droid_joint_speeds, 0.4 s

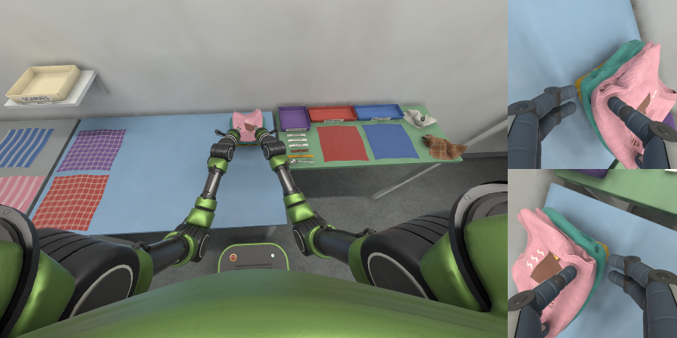R joints -15 9 89 11 -25 150, 687 -69 856, 59 -1 -81, -69 -52 -50, 38, tips 0 -28 146, 12 27 147, -12 27 147. L joints -15 9 89 10 -25 151, 686 74 856, 59 1 -81, 70 -50 50, 37, tips 0 28 146, 12 -27 147, -12 -27 147. Torso joints 617. Base. Camera 99 -3 1604, 48 -2 -88, -4 -100 0

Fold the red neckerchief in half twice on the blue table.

[-0.01, -0.06, 0.13, -0.07, -0.13, 0.07, 0.69, 0.000, 0.000, 0.000, 0.000, 0.000, 0.000, 0.000, 0.000, 0.000, -0.01, -0.06, 0.14, -0.08, -0.14, 0.08, 0.69, 0.000, 0.000, 0.000, 0.000, 0.000, 0.000, 0.000, 0.000, 0.000, 0.000, 0.000, 0.000, 0.000]
